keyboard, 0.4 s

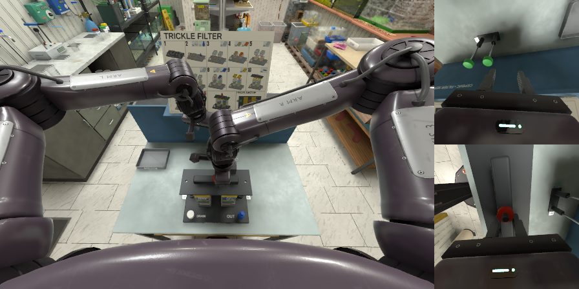R 17 519 230, 0 100 0, 1 0 100, 27. L -56 448 429, 10 93 36, -96 0 27, 48. Base. Head 0 52. Camera 724, 0 79 61, 100 0 0

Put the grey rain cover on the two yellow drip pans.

R> z16
